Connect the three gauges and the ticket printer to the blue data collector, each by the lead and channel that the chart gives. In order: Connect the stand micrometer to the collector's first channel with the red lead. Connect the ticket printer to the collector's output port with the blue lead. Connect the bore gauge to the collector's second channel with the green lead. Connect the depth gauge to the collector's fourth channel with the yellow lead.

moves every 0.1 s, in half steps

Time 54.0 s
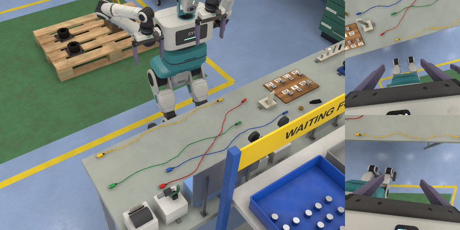C545 R470788634500600500409500458128e412738679 L548768650500600500409500458128e582727711

hold
R500494500 L500494500
R500480500e500482500 L500480500e500482500
R500466500e500464500 L500466500e500464500
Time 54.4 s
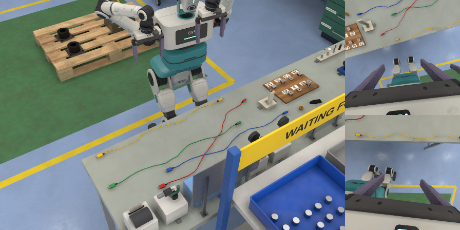C545 R470785634500600500409500458128e412737679 L548764650500600500409500458128e582725711

R500460500e500458500 L500460500e500456500
R500464500e498460500 L500464500e502458502
R500476500e498472500 L500476500e502470500
hold
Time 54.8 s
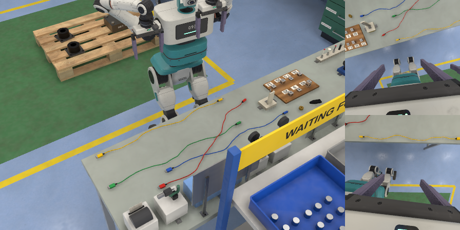C545 R470778634500600500409500458128e412728679 L548758650500600500409500458128e582717711

hold
hold
B500500496
B500500488
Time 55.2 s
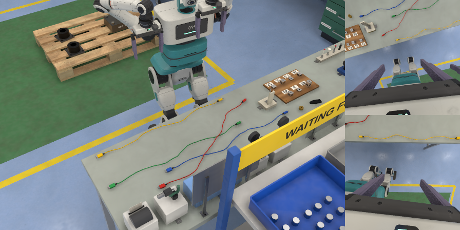C545 R469778635500600500409500459128e412729679 L548758650500600500409500459128e582717711

B500500478
L498500500 B500500469
R498500500 B500500460
L498500500 B500500451
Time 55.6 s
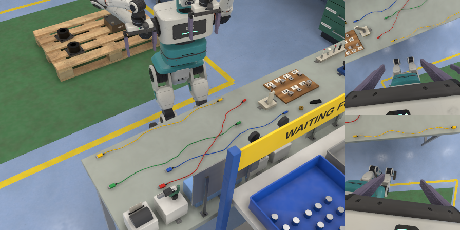C545 R458778640500600500405500469128e407729689 L538758646500600500405500469128e580717705

B500500444
B500500437
B500500432
R498500502 L498498500 B500500428
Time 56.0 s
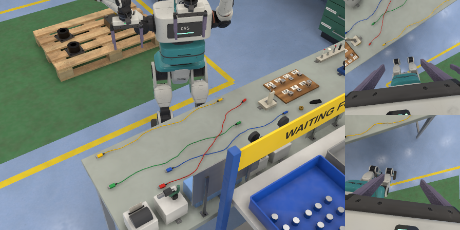C545 R440778652500600500401500488128e400729710 L519758643500600500401500488128e572717692

B500500425
B500500422
B500500421
B500500422
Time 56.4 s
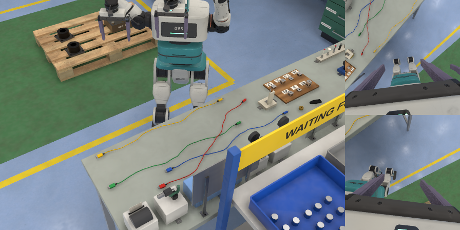C545 R422778673500600500401500513128e396729738 L497758644500600500401500513128e560717679

B500500425
B500500428
B500500431
B500500436
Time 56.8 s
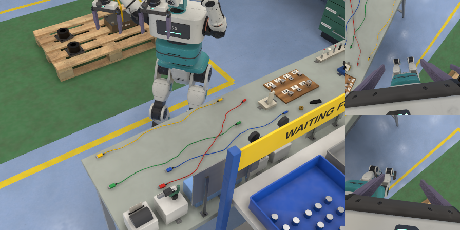C545 R410778694500600500406500534128e400729764 L477758650500600500406500534128e546717670

B500500443
B500500451
R502498498 L502500498 B500500459
B500500468
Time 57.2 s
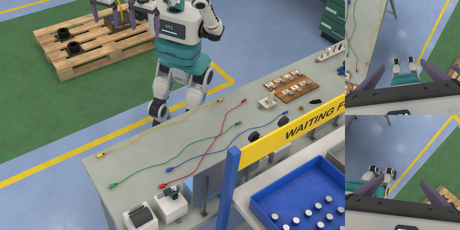C545 R405778709500600500412500548128e406729781 L465758656500600500412500547128e535717666

B500500477
B500500486
R500500498 L502500500 B501500495
B505500500
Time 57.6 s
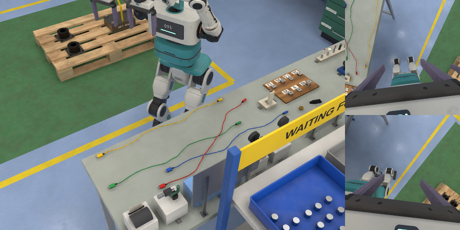C545 R404778713500600500414500551128e408729786 L462758657500600500414500550128e532717664

B513500501
B522500500
B530500500
B536500500
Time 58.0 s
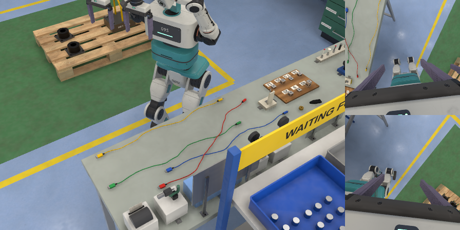C545 R399778703500600500414500551128e404729778 L457758648500600500414500550128e528717657

B543500500
B549500499
B555500499
B559500500
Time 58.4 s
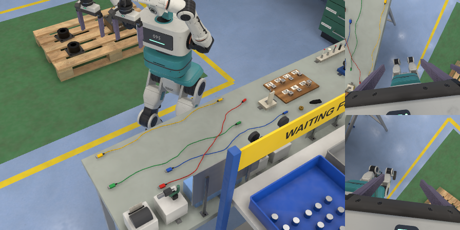C545 R387778684500600500414500551128e393729759 L445758628500600500414500551128e517717638

B563500500
B566500500
B568500500
B568500499
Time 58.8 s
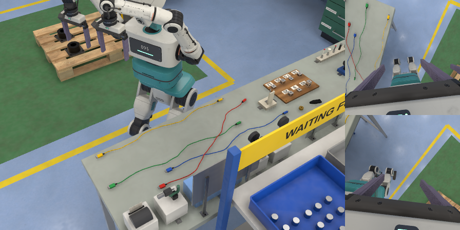C545 R372778658500600500414500551128e378728734 L430758602500600500414500551128e502717613

B568500499
B568500500
B566500500
B563500500
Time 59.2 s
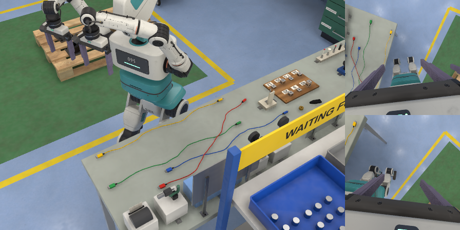C545 R357778632500600500414500551128e363728708 L415758576500600500414500551128e487717587

B559500500
B554500500
B549500499
B543500499
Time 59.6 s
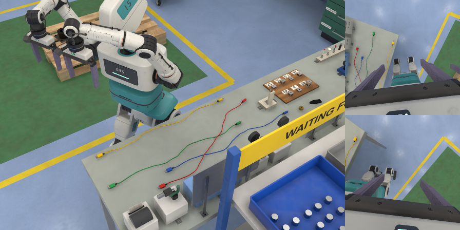C545 R346778614500600500414500551128e350728687 L404758558500600500414500551128e474717565

B536500500
B529500500
B522500500
B514500500
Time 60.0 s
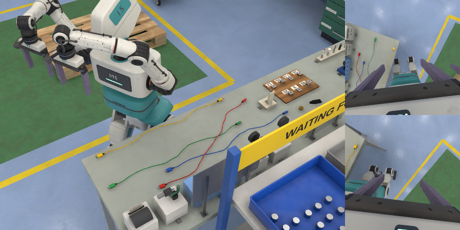C545 R339778601500600500414500551128e343728675 L396758546500600500414500551128e467717553

hold
B500500504
B499500511
B500500520
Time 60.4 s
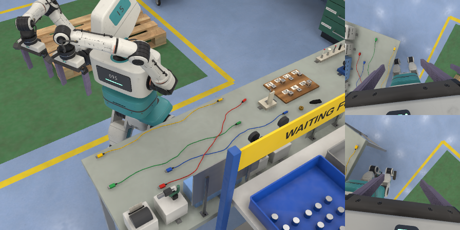C545 R339778599500600500413500549128e342728673 L398758545500600500413500549128e467717553

R500502496 L500502496 B501500529
B501500537
B500500544
B500500550
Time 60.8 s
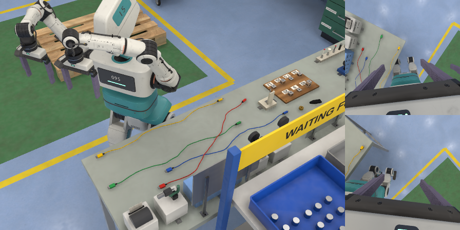C545 R343778586500600500407500538128e337728660 L408758539500600500407500538128e475717555

B500500557
R500500498 B500500563
L502500500 B500500568
B500500572
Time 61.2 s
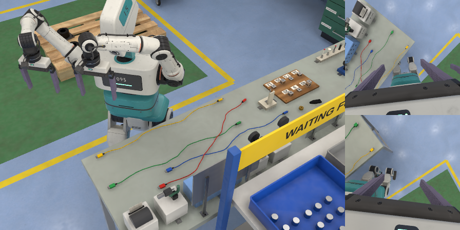C545 R351778568500600500402500521128e332728639 L424758534500600500402500521128e488717562

B500500575
B500500578
R502500500 B500500580
B500500580
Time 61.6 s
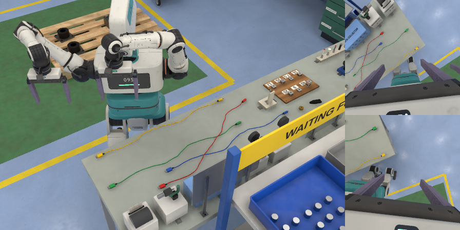C545 R370778544500600500400500494128e332728611 L449758531500600500400500494128e502717574

B500500579
B500500578
B500500576
B500500573
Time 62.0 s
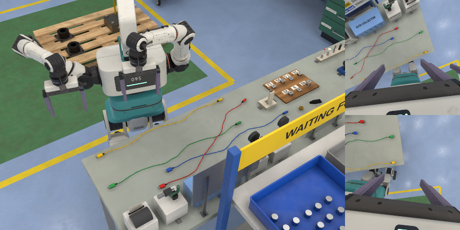C545 R392778528500600500404500470128e339728583 L471758534500600500405500470128e512717589

B500500569
B500500564
R498500500 B500500558
B500500552
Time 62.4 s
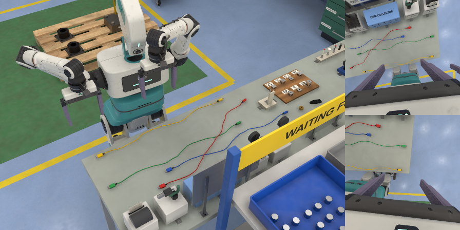C545 R409778520500600500411500454128e349728563 L486758540500600500411500454128e518717602

B500500546
B500500538
B500500530
R498500500 B500500522
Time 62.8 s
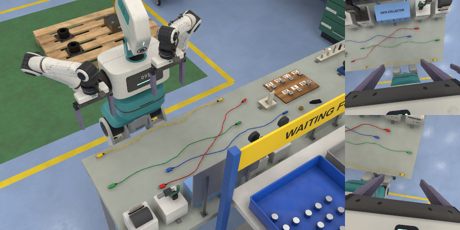C545 R423778516500600500418500443128e357728551 L497758545500600500418500443128e520717611

L498500498 B500500514
R498500500
hold
hold
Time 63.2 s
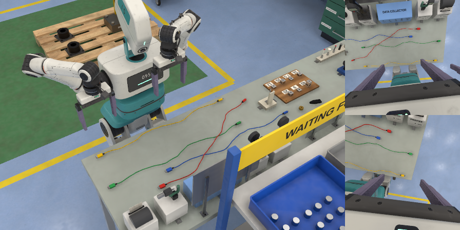C545 R424778516500600500419500442128e359728549 L498758546500600500419500442128e520717613

hold
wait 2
R496500498500502500500
R490500497500504498500
R486500493498506498500
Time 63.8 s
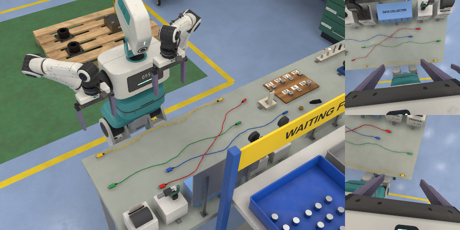C545 R423778516501600500418500443128e358729549 L498758546500600500419500442128e520717613

R479500489498510496500
R473502488498512496500e477514513
R467504486496514494500e473518518
R465504486496516494500e469526514
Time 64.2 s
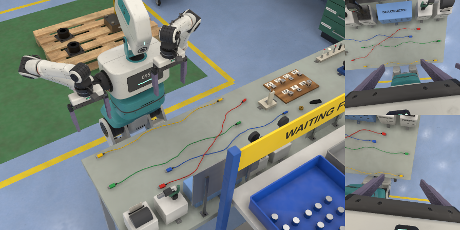C545 R418778513503600498414502449128e353733552 L498758546500600500419500442128e520717613

R461506484498516492500e467532510
R459512485498518492500e465536510
R459516485498518492500e465540510
R459520485500518492500
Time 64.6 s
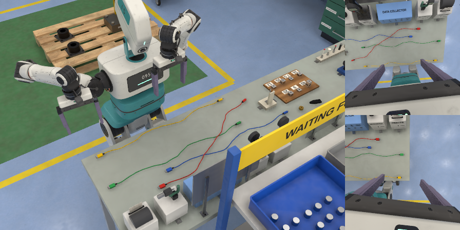C545 R408781510510599494408508463128e344742554 L498758546500600500419500442128e520717613

R463524484501518490500
R467528484501518490500
R473532484500516492500e474558496
R481536485500514492500e477562489
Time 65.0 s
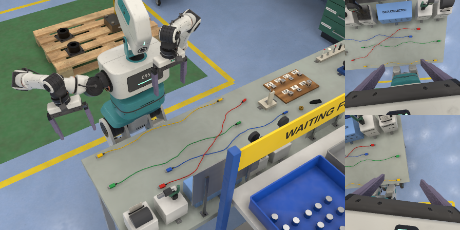C545 R401787506518598493404516476128e337754554 L498758546500600500419500442128e520717613

R489538485501512492500e483560485
R495536484502510494500e489558481
R505536484502508494500e498556470
R515534483e500558466
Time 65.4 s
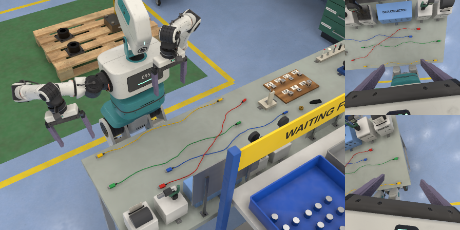C545 R400795503523597493404522483128e335768550 L498758546500600500419500442128e520717613

R521532483500502498500e508550461
R527526482498502498500e513544459
R531520482496500500500e517538457
R535516484494500502500e521528457
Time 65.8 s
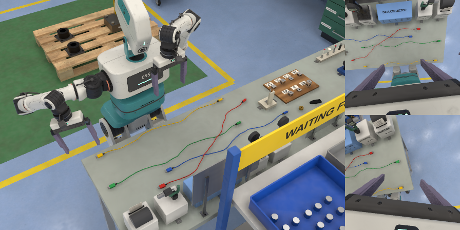C545 R406801499525596491404523484128e338778540 L498758546500600500419500442128e520717613

R537510484492500502500e523518458
R537504482490498505500e526510460
R537498482488498505500
R535494484486498507500
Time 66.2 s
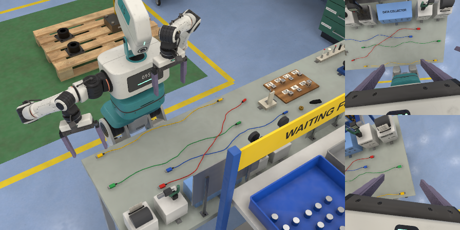C545 R414803495522596484403519482128e343780531 L498758546500600500419500442128e520717613

R533490486486498507500e532498466
R529486486484500507500e524482474 Le502496502
R525484486484500507500e521478483
R523480485482500507500e523476481
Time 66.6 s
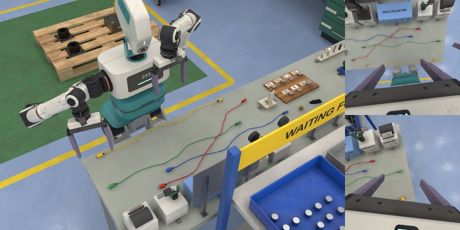C545 R420800492516595474403511479128e349778525 L498758546500600500419500442128e520717613

R521480487484500507500e525478480
R517482489486502507500e517476487
R511482491488502505500
R509484491490500505500
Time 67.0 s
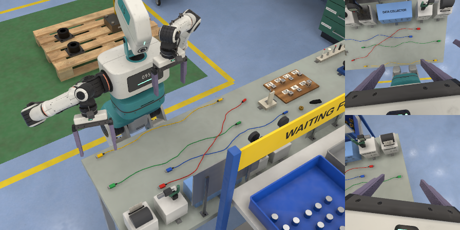C545 R424796489511593465402504480128e353773521 L498758546500600500419500442128e520717613

R508488494490500505500
R506490496492502502500e506488498
R502494498e502488502
R500496498498500500500
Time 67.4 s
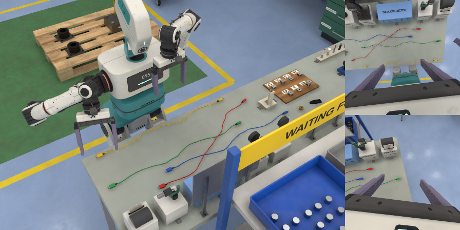C545 R425794488509591459402500480128e355771520 L498758546500600500419500442128e520717613

hold
hold
R518512499500510500487 L517514511498492498492e525500516
R536526498500520500467 L536528526498482498477e554502535
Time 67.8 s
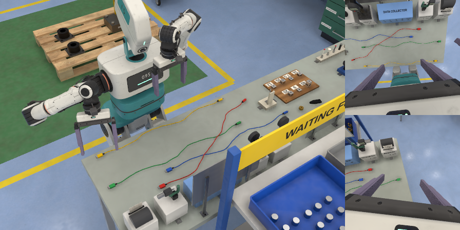C545 R427795488507591458401500483128e356770519 L499759547501600500420500440128e522717614

R552538497500528500500 L555542539496474496500e577506549
R560546496500532500460 L565552548494468494462e580508563
R562548496500534500460 L569558554494466494500e580516565
R564546496500536500461e578474467 L571558554496466494468
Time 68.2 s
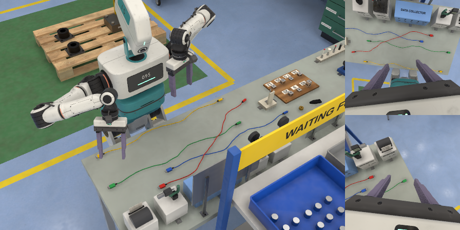C545 R439804487497591458400500507076e370766512 L513770557505600496436500423090e540719627

R564546496500536500500e579466475 L573558554496466492500
R562548496500536498487e581468481 L574558556498464492485e558528557
R562546498500536498500e583470487 L572556556498464492500e557536551
R564546496500534500493e587478489 L571558554498466492486e542528556
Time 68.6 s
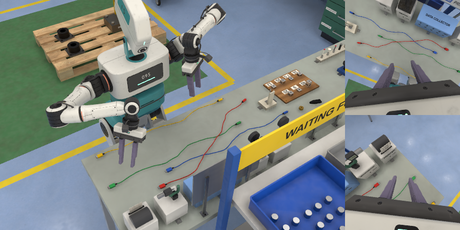C545 R453815486485591461406499535043e389759507 L529783569512599494460500409060e552724641

R562546496498534498500e590494490 L572556556498466492500e541532554
R562548498498536498500 L572556556500466492490e545542547
R564548498500536498500 L572558556500464492500
R564548498500534498500 L572558556499464490495
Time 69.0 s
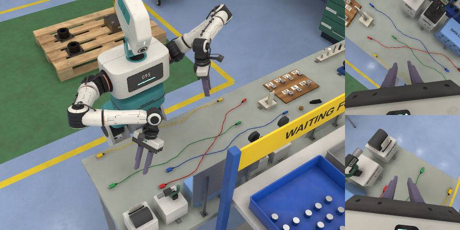C545 R467825485474591466420500560036e410759505 L545796581519598497486499401036e562733653

R562546500500534498500 L572556556501466490500e533548542
R562546500500534500500 L572556556501466490500e538564538
R564548498500534500500 L572558558501464492500e533564540
R562548498498534498500 L572556558501464492500
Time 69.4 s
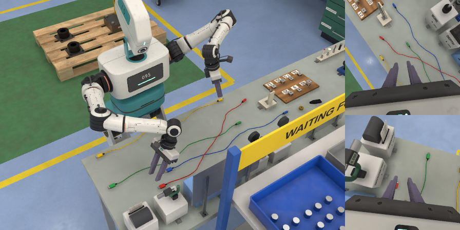C545 R482836485466590475439499579036e430766507 L562809594525597503513500401031e569746663

R548542499498526498500 L570556558503466490500
R534534498500516498500 L570556558503466490500
R518520499500508498500 L570556558503466492500e514564535
L570556558505466492500e512564533
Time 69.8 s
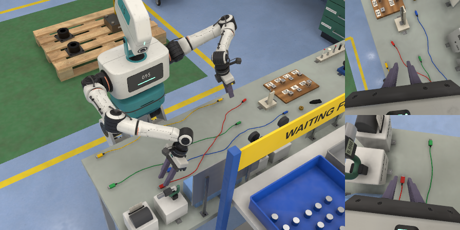C545 R489843484463591480451499587036e441772511 L575820605529595511536500407031e573759672

L570556558505464492500e508560530
L570556558505464492500e504556526
L570558558505466492500e500550526
L566556556505468492500e497542524
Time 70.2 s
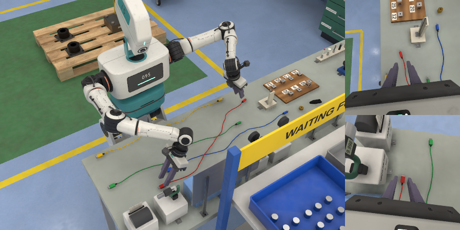C545 R490844485463591479451500587036e441772511 L593835620530592524562501422031e574772678

L551548545504474494500e499534512
L536536530504482496500
L519520513502492496500
hold
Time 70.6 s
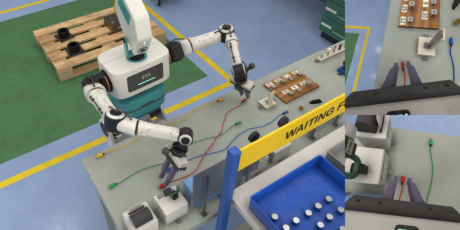C545 R490843485463591479451500587036e441772511 L602843627529591531573500432031e574776680

L500500500500500500500
hold
hold
hold
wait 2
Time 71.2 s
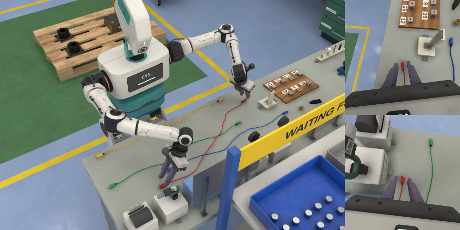C545 R490843485463591479451500587036e441772511 L602843627529591531573500432031e574776680

R498526500 L496526500
R496550502500498500500 L494550500
R496548500 L496548500
R498532500500498500500 L500532500
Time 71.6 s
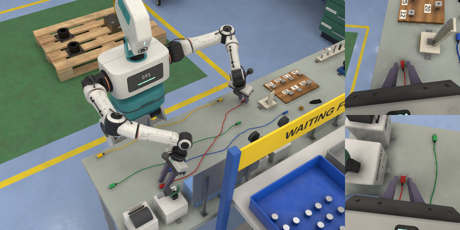C545 R489852485463591479450500587036e441776510 L601852627529591531573500432031e574778679

R498516500 L500516500
R500504500
hold
R500504500500500500464 L500502500500500500469
hold
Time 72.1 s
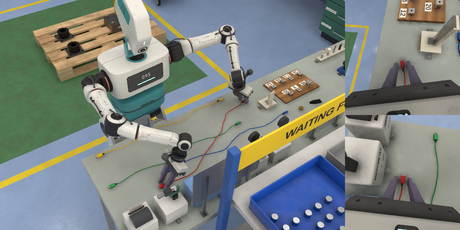C545 R489853485463591479450500587033e441777510 L601853627529590531573500432031e574778679

hold
hold
hold
hold
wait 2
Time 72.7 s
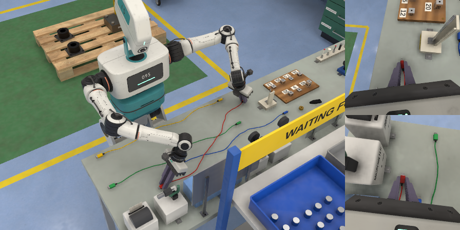C545 R489853485463591479450500587017e441777510 L601853627529591531573500432012e574778679

R508480505500492500500 L500480492500508500500
R519460511500484500500 L501462484500518500500
R529456518500476500500 L501462478500526500500
R538466526500468500500 L500474472500530500500
